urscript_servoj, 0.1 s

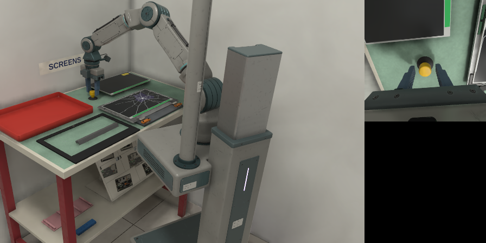R joints -8 51 24 77 -22 56 103, 630 235 37, 0 1 -100, -92 -40 0, 46. Torso joints 459. Base. Camera -849 685 669, 75 -49 -45, -51 -86 8
servoj([-0.1352, 0.8837, 0.4253, 1.3500, -0.3777, 0.9833, 1.7894])
rq_move(149)
set_torso([0.459])
set_base([0.000, 0.000, 0.0000])

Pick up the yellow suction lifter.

servoj([-0.1383, 0.8950, 0.4188, 1.3556, -0.3804, 0.9640, 1.7917])
set_base([0.000, 0.000, -0.0001])
